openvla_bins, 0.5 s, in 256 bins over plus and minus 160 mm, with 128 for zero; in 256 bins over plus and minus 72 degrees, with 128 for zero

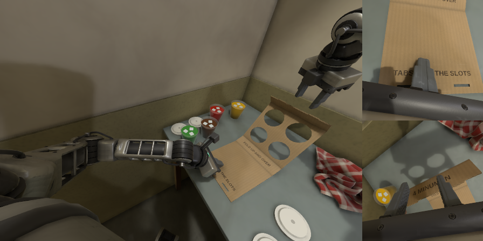R 418 -72 415, 24 60 76, 16 75 -64, 50. L 151 172 494, 71 39 59, 26 64 -73, 0. Base. Camera 472, 0 -75 -66

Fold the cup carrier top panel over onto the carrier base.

141 145 149 114 109 112 117 128 128 128 128 128 128 0 128 128 128
